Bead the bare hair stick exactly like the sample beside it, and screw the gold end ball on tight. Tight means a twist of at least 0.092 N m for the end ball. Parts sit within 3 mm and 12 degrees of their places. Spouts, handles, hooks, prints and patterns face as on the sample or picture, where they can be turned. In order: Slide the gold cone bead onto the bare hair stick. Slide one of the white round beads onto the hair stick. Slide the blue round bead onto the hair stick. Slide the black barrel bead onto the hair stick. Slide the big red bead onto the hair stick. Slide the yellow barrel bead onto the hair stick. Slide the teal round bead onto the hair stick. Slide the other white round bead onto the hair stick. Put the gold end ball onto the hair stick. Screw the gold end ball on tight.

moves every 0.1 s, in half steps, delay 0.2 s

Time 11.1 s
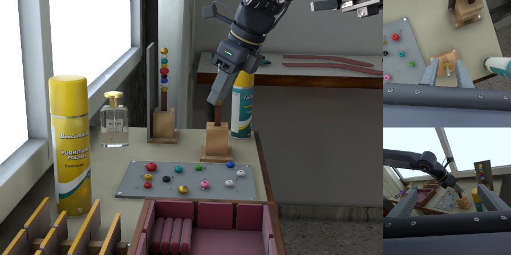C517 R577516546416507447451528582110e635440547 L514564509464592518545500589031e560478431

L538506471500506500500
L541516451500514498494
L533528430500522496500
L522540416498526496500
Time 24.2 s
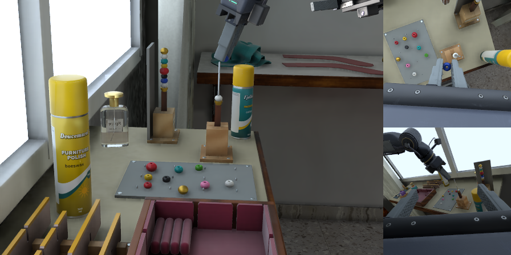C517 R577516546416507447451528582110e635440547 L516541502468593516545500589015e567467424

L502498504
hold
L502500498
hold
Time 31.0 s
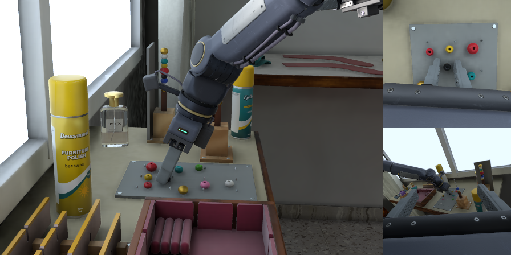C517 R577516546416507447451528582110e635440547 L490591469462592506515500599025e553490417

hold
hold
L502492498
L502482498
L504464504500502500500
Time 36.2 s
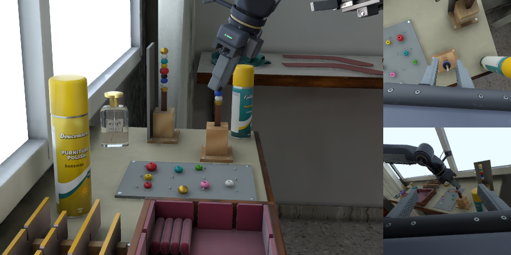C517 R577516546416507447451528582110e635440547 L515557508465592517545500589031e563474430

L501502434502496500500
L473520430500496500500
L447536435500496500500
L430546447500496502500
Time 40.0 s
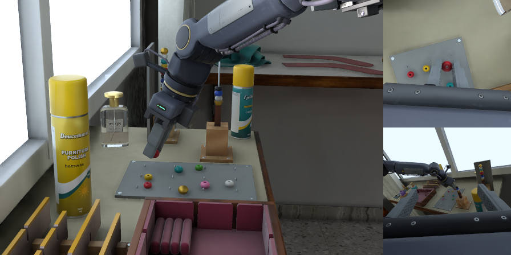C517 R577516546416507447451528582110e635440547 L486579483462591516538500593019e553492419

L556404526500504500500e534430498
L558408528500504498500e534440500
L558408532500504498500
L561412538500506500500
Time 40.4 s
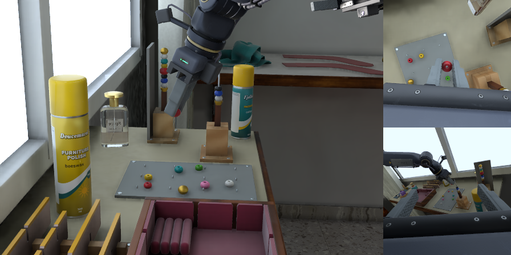C517 R577516546416507447451528582110e635440547 L496560488463591517541500591019e560478418

L561416544
L560430552500504500500
L558448560
L550472553500502500500
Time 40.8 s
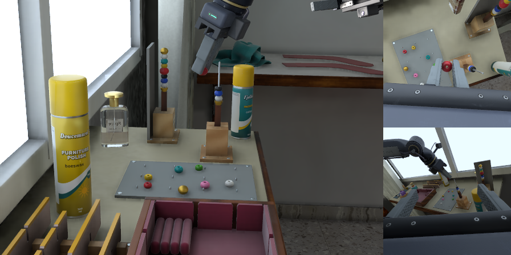C517 R577516546416507447451528582110e635441546 L509543498463591518544500590019e566468421

L541490539500502500500
L528500524
L515502511
hold
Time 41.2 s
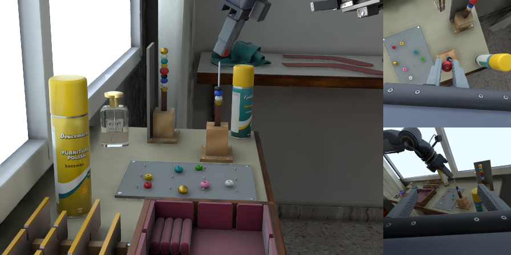C517 R577516546416507447451528582110e635441546 L517539506463591518545500589019e568466425

hold
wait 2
L492502503
L484504505
L484506505
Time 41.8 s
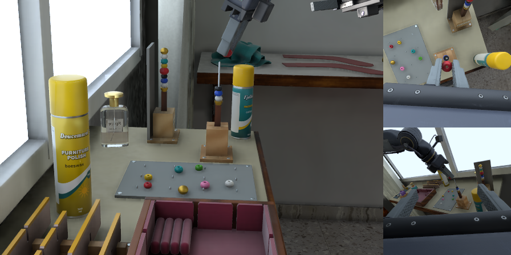C517 R577516546416507447451528582110e635441546 L518540507464591518545500589019e568466427

L490506503
L496510502
L500510500
L502512498
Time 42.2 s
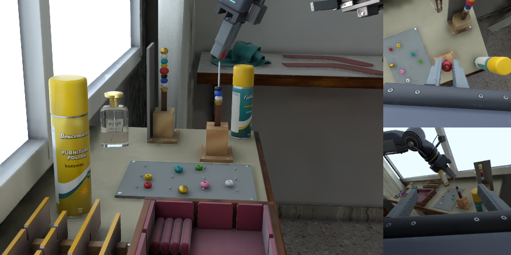C517 R577516546416507447451528582110e635441546 L515541508464591518545500589019e567468428

L502518498
L502528498
L502538498
L502540498
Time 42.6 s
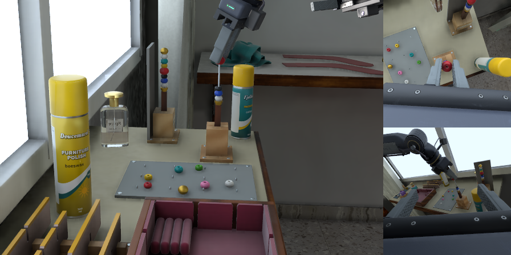C517 R577516546416507447451528582110e635441546 L514544509463591518545500589019e566469429

L502538498
L502526498
L502516498
L502504498
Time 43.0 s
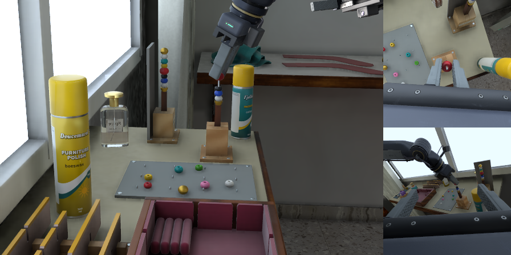C517 R577516546416507447451528582110e635441546 L514554509464591518545500589019e564472431

hold
hold
hold
L502498498500500500516
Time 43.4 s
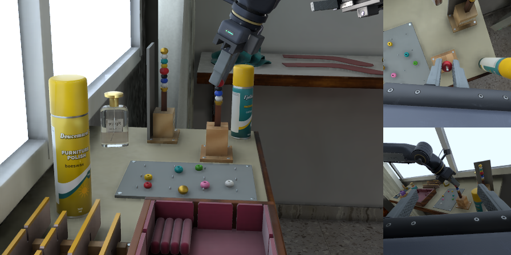C517 R577516546416507447451528582110e635441546 L514555509463591518545500589019e564473431

hold
hold
hold
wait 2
L506500496
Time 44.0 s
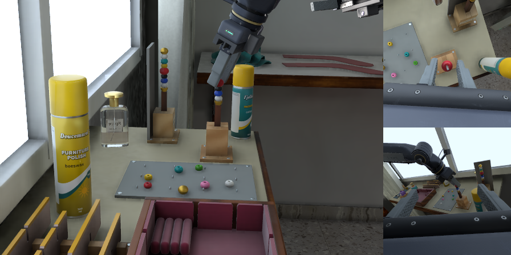C517 R577516546416507447451528582110e635441546 L514555509464591518545500589035e564473431

L516506493
L527514482
L538524469
L529530450500496500490
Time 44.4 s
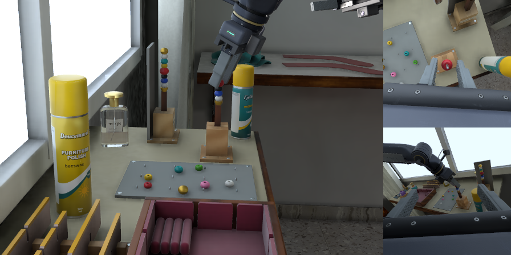C517 R577516546416507447451528582110e635441546 L515556508464591518545500589035e564472430

L505534431
L473534424500494500500
L446532421500492498500
L429532427500492498500
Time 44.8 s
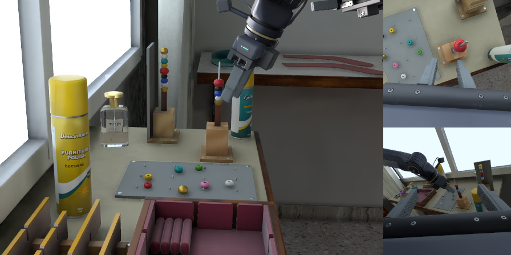C517 R577516546416507447451528582110e635441546 L520562499463591517543501590035e565469425

L419532433500492500500
L414534440500492502500
L412540446500492500500
L417542454500492500500
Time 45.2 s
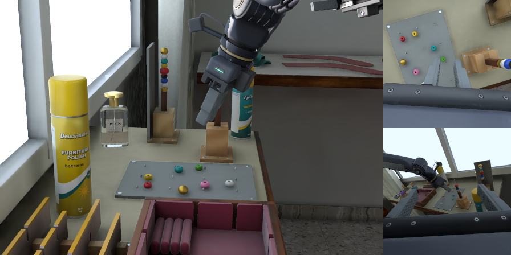C517 R577516546416507447451528582110e635441546 L504570482463592515537500593025e560478415

L423544459500494500500
L440542468500496502500
L461538481500496502500
L479526489
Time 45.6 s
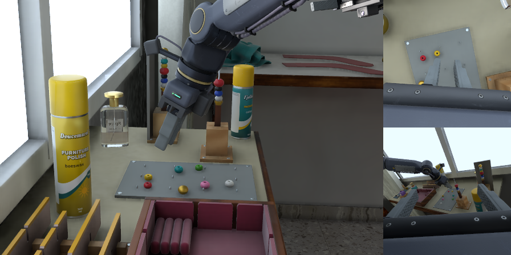C517 R577516546416507447451528582110e635441546 L488578474463592513533500594025e555487413

L492512497
hold
hold
hold
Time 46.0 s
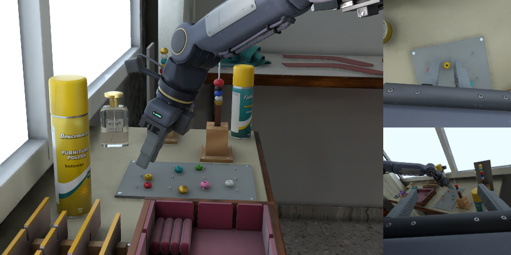C517 R577516546416507447451528582110e635441546 L482584471462592512532500595025e553493414

L502504500
L502510500
L502520500
L502524498
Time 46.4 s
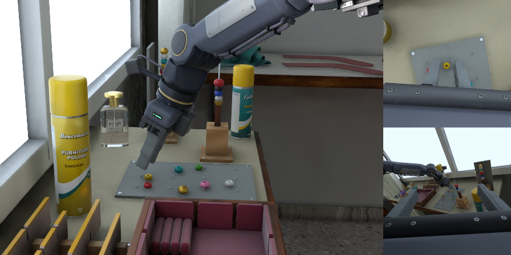C517 R577516546416507447451528582110e635441546 L482585471462592512532500595025e553493414

L502522498
L500516498
hold
hold
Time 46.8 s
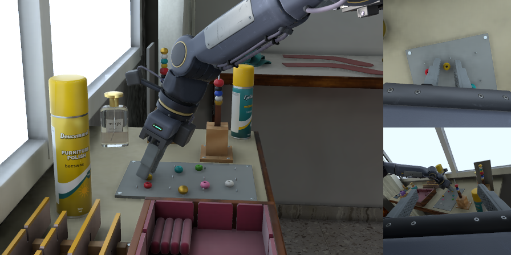C517 R577516546416507447451528582110e635441546 L482590471462592512532500595025e551497415

L502498500
L502498500500500500475
hold
hold
hold
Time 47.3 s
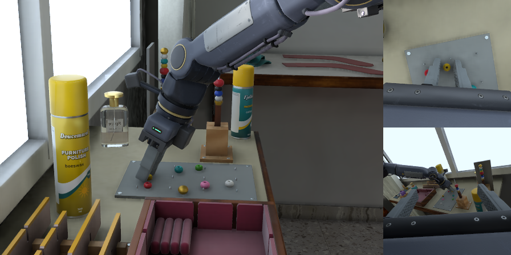C517 R577516546416507447451528582110e635441546 L482591471462592512532500595022e551497415

hold
hold
L502492498
L502482498
L508462503
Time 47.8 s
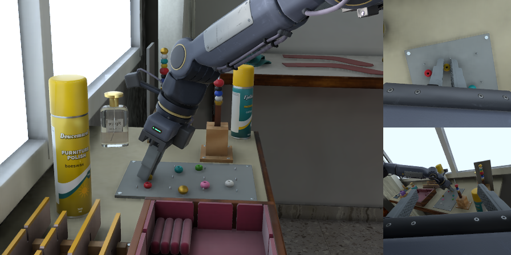C517 R577516546416507447451528582110e635441546 L482590471462592512532500595013e551497415

L517442511500502500500
L530424524500504500500
L543414535500504500500
L553410542500506500500
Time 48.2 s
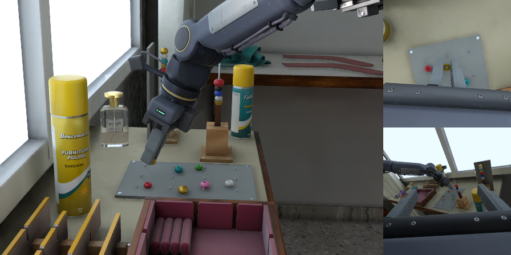C517 R577516546416507447451528582110e635441546 L485579474462591513533500594013e554489414

L557408548500508500500
L558412552500508498500
L558416554500508498500
L558420558500508500500
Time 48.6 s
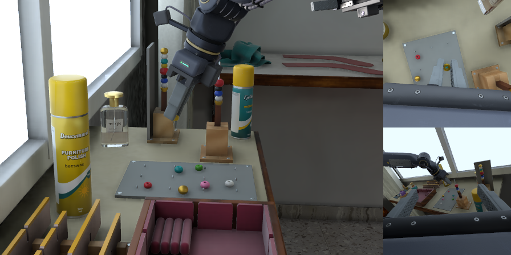C517 R577516546416507447451528582110e635441546 L495563482462591515537500593013e559480415

L558422560502508500500
L557430564500508500500
L557444568500506500500
L548464561500504500500
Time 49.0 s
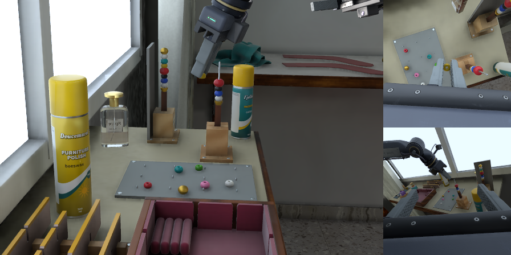C517 R577516546416507447451528582110e635441546 L508545497464592517543500590013e566469420

L537484546
L524496528500502500500
L513500513
hold
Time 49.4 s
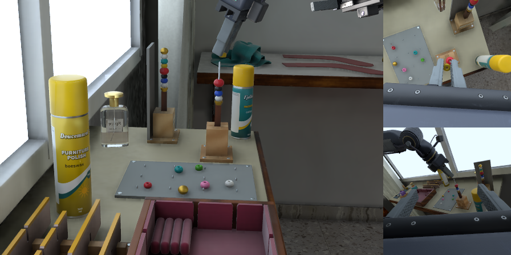C517 R577516546416507447451528582110e635441546 L516540507464592518545500589013e567467426

hold
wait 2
L496500500
L488504503
L488506505
